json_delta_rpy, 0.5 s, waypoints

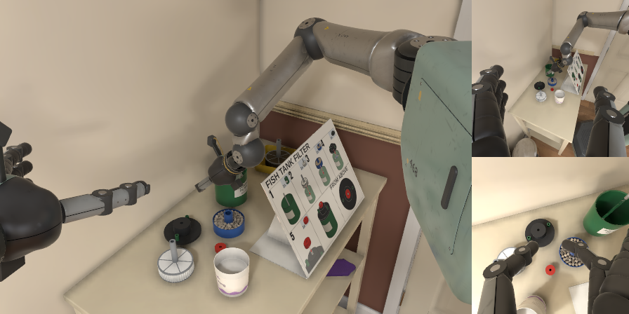R 509 -447 1033, 49 -45 -74, -69 -73 -1, 34, tips 0 -27 144, 23 103 129, 0 25 146, -23 99 133. L 580 86 1434, -15 -95 -29, -98 18 -7, 126, tips 0 76 145, 23 -74 147, 0 -74 147, -23 -74 147. Base. Camera 364 466 1713, 6 -84 -54, -100 -5 -3

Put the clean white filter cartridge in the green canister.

{"right": {"position": {"x": 54.7, "y": 107.1, "z": -7.0}, "rotation": {"roll": -2.7, "pitch": -2.9, "yaw": 16.4}, "thumb": {"thumb_x": 0.0, "thumb_y": -0.5, "thumb_z": -0.1}, "index": {"index_x": 0.0, "index_y": -0.1, "index_z": 0.1}, "middle": {"middle_x": 0.0, "middle_y": 0.2, "middle_z": -0.1}, "ring": {"ring_x": 0.0, "ring_y": 4.2, "ring_z": -4.2}}, "left": {"position": {"x": -0.2, "y": 0.6, "z": 0.1}, "rotation": {"roll": -0.1, "pitch": -0.1, "yaw": 0.0}}}
